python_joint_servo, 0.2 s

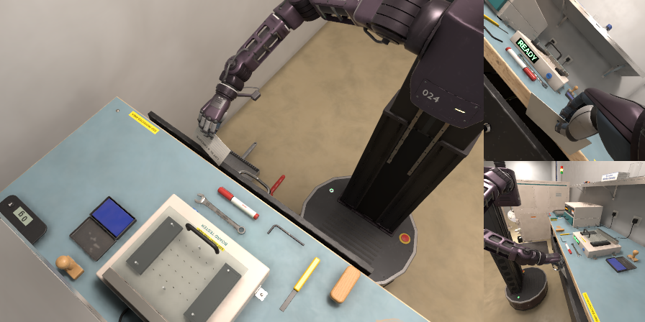R joints -43 56 17 85 -19 19 68, 340 -480 942, 44 -1 -90, 88 17 44, 0, tips 13 33 104, 17 46 105, 3 45 105, -10 42 101, -24 42 92. Torso joints 835. Camera 752 -8 1867, -37 -33 -87, -63 78 -2
arm.servo_j([-0.755, 0.980, 0.289, 1.488, -0.324, 0.335, 1.179])
arm.gripper.move(0.000)
arm.move_thumb(0.013, 0.033, 0.104)
arm.move_index(0.017, 0.046, 0.105)
arm.move_middle(0.003, 0.045, 0.105)
arm.move_ring(-0.010, 0.042, 0.101)
arm.move_little(-0.024, 0.042, 0.092)
torso.move(0.835)

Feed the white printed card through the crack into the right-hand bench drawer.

arm.servo_j([-0.587, 0.955, 0.156, 1.366, -0.343, 0.368, 1.150])
arm.move_thumb(0.012, 0.037, 0.103)
arm.move_index(0.017, 0.043, 0.104)
arm.move_ring(-0.010, 0.041, 0.102)
arm.move_little(-0.023, 0.042, 0.092)
